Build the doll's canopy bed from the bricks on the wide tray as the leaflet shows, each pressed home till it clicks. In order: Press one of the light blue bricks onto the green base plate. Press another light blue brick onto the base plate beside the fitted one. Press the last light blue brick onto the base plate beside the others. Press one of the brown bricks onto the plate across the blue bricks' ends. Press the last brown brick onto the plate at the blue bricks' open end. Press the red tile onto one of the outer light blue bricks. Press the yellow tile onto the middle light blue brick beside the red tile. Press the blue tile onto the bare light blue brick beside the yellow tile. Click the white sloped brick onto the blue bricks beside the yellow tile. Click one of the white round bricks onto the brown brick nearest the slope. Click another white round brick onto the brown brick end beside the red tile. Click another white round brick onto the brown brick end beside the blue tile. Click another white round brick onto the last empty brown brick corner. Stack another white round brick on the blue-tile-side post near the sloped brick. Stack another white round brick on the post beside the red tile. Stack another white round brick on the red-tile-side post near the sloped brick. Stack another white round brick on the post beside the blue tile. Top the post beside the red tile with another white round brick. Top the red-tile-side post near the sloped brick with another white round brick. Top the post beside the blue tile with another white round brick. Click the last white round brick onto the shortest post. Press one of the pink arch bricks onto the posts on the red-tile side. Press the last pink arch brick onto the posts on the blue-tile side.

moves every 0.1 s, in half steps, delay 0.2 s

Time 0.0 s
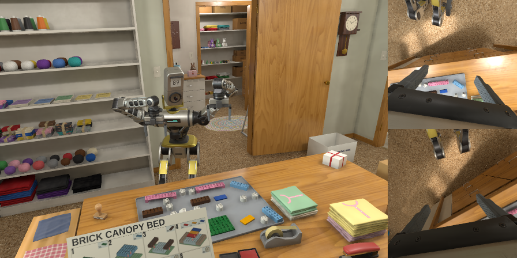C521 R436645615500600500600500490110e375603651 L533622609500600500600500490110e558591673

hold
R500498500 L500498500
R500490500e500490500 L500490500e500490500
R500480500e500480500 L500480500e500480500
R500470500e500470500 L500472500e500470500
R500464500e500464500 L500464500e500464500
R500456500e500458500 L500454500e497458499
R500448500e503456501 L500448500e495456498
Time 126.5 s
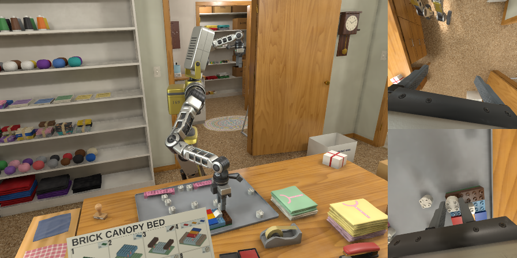C521 R523689494500600500530500405030e472628544 L583561737500600500500500600110e517529756

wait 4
R500514500
hold
hold
R500508500
R500502500
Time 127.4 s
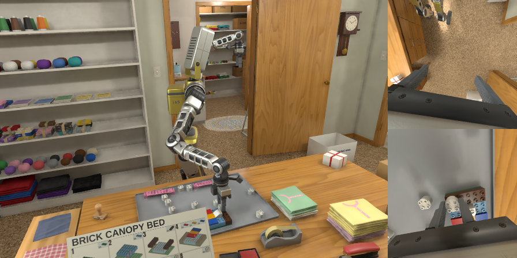C521 R523690494500600500530500405030e472628544 L583561738500600500500500600110e517529756

R500500500
R500500500500500500511
hold
hold
hold
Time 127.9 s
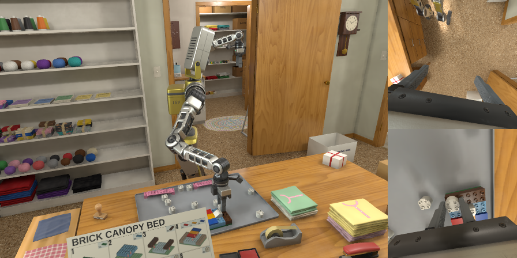C521 R524690494500600500530500405042e472628544 L583561737500600500500500600110e517529756

R500496500
R500484500
R497470504e494498501
R482462523
R466462547
R454478567
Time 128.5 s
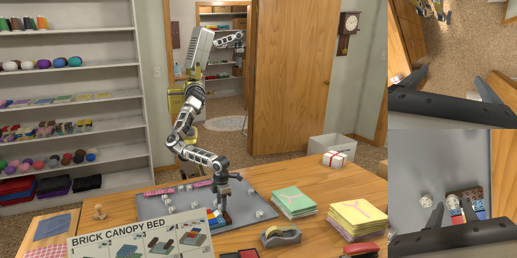C521 R523687494500600500531500405041e471627544 L583561737500600500500500600110e517529756

R446498578
R441510582e436510572
R440510585501502502503e438506577
R440510585e440498580
R442510584e446494587
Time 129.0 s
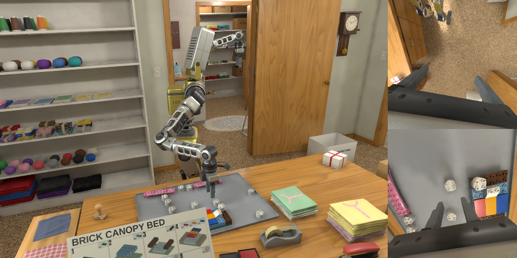C521 R511682512501600499530499405041e455629558 L583561737500600500500500600110e517529756

R441510582502500499500e460506602
R441510582e469506610
R444514579e481506616
R451516570e488498603
R467520549
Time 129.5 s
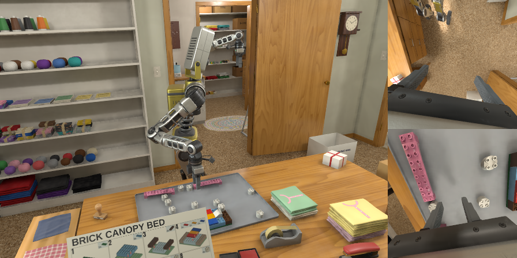C521 R496685533500600500529499404044e441629584 L583561737500600500500500600110e518529756

R482522525
R492514511
hold
R500500500
hold
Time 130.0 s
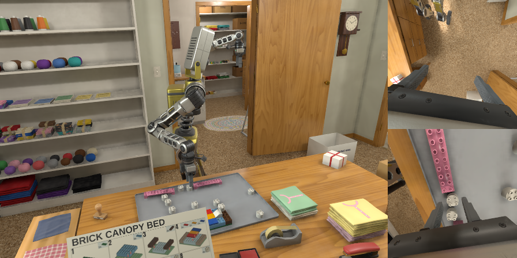C521 R486689547500600500530500404044e439628601 L583561737500600500500500600110e517529756

R502500499500502500500
hold
R500500500
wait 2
R497516499
R496530497
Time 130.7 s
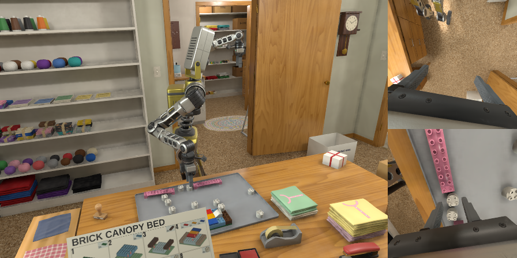C521 R486689547500600500529500404044e439628601 L583561737500600500500500600110e517529756

R499532498
R500526500
R500516500
hold
hold
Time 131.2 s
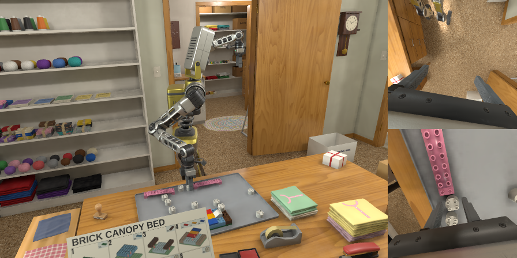C521 R486696546500600500529500404044e441629601 L583561737500600500500500600110e517529756

R500500500500500500478
hold
hold
hold
hold
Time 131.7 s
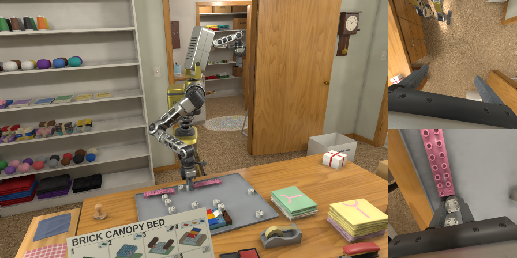C521 R486696546500600500529500404031e441630601 L583561737500600500500500600110e517529756

hold
R499484498
R500466496
R503448480e493494479
R506440459e507510465
R507456431e521524444
R509478410e526522419
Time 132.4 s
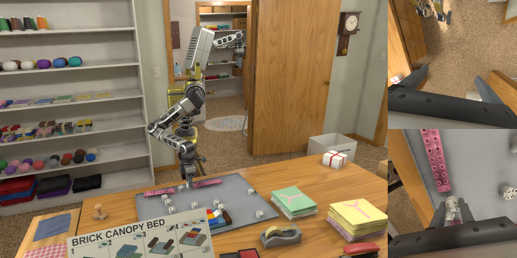C521 R486688543500600500529500404031e439628599 L583561738500600500500500600110e517529756

R513490399500498500500e525512408
R512490397e526502407
R513490399e529496413
R513490399498500501500e533490415
R513490399e536486418
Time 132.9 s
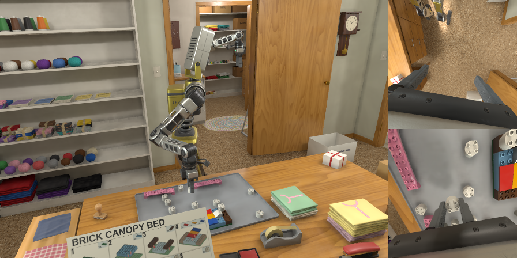C521 R489682518500600501530500404031e446632578 L583561737500600500500500600110e518529756

R510490398e540484421
R510494402e543482426
R509500414498498501500e543480435
R507508440
R503516467
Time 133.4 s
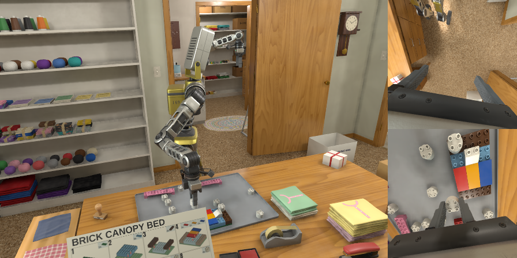C521 R492680493500600501530500405031e457628555 L583561737500600500500500600110e517529756

R500512487
hold
hold
hold
hold
hold
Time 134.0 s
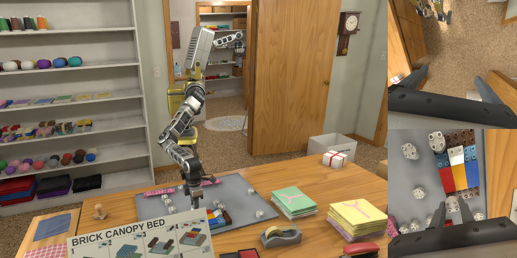C521 R493682484500600500531500405031e462626549 L583561737500600500500500600110e517529756

hold
R500512500
R498524501
R501530502
R501526502
R500516500
hold
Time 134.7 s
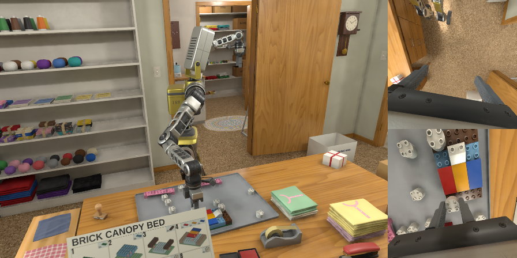C521 R493686484500600500531500405031e462627549 L583561737500600500500500600110e517529756

R500500500
hold
hold
R500504500
R500510500
R500516500
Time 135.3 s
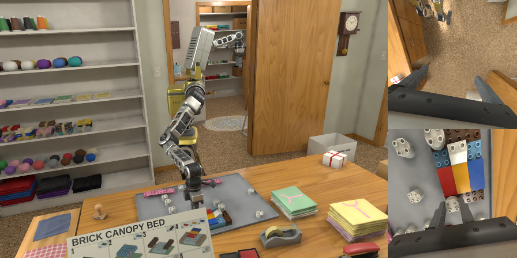C521 R493688484500600500531500405031e463628549 L583561737500600500500500600110e517529756

R500520500
R500520500
hold
R500514500
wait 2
R500508500
R500502500
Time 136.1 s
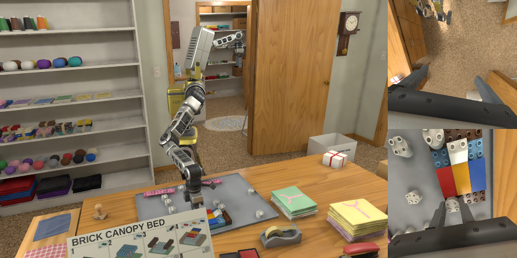C521 R493690484500600500531500405031e463628549 L583561738500600500500500600110e517529756

R500500500
R500500500502502499511
hold
R500500500500500500500
hold
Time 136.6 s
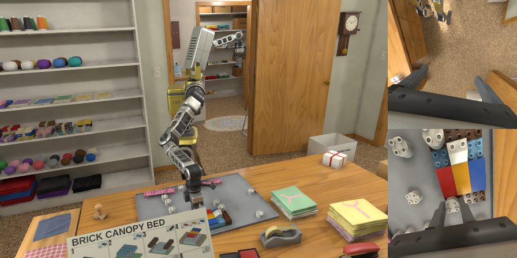C521 R493690484500600500530500405032e463628549 L583561737500600500500500600110e517529756

R500496500
R500484500e499502503
R496468502
R473460518500498500500
R446464535
R426484548500496500500
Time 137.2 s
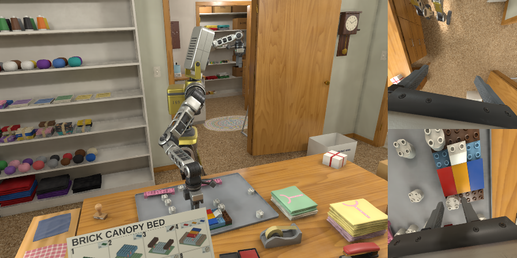C521 R493687484500600500530500405042e462628550 L583561737500600500500500600110e517529756

R417506552502496499503e448502565
R417522552502496499500e456506568
R426528548500496500500e464504561
R449530533
R474528516
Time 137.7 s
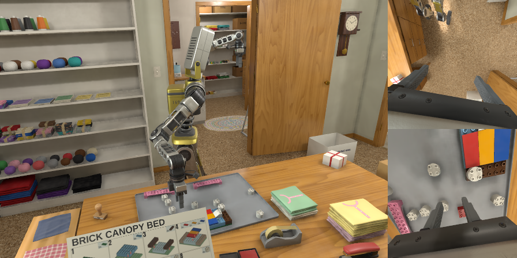C521 R473684497500600500533500406045e448627564 L583561737500600500500500600110e517529756

R489518506
hold
hold
hold
hold
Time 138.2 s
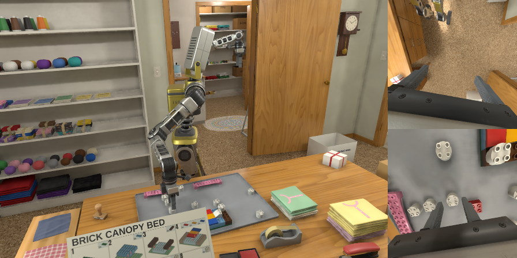C521 R466689501500600500534500406045e446628570 L583561737500600500500500600110e517529756

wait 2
R500516500
R499530498
R497532499
R499526498
R500516500
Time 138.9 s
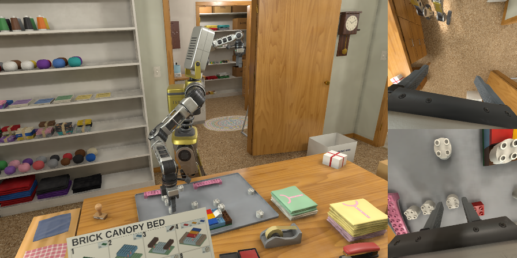C521 R466693501500600500534500406045e446628570 L583561737500600500500500600110e517529756

hold
hold
R498500501500500500477
hold
hold
hold
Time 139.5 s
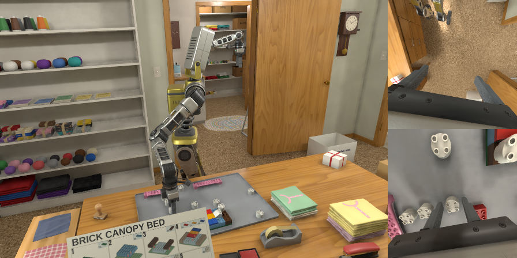C521 R466696501500600500534500406043e447629570 L583561737500600500500500600110e517529756

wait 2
R500486500
R503470496
R513452486e499490485
R529442474500502500500e507490469
R547448455e521488449
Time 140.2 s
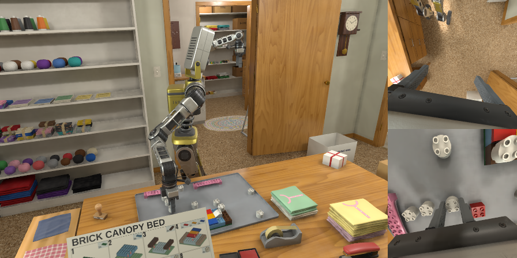C521 R466693501500600500534500406030e446628570 L583561737500600500500500600110e517529756

R556462444500502500500e534488435
R563474436500502500500e545488430
R565480435500502500500e554488429
R565486435500502500500e560486433
R565494435500502500500e566484436
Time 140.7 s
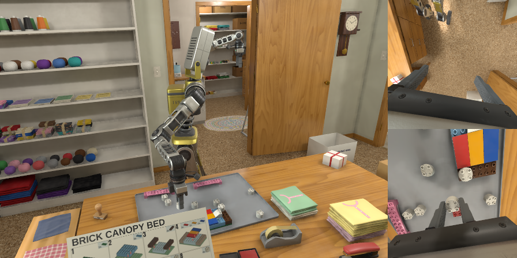C521 R478681488500600500533500405030e453625556 L583561737500600500500500600110e517529756

R563500438498502501500
R556506446498502501500
R537512463
R517514480
R505510493
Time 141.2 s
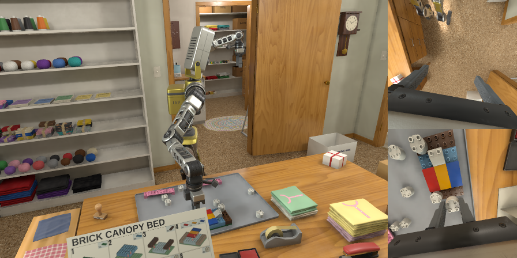C521 R494680473500600500531500405030e471620539 L583561737500600500500500600110e517529756

hold
hold
hold
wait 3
R500512500
R500524500
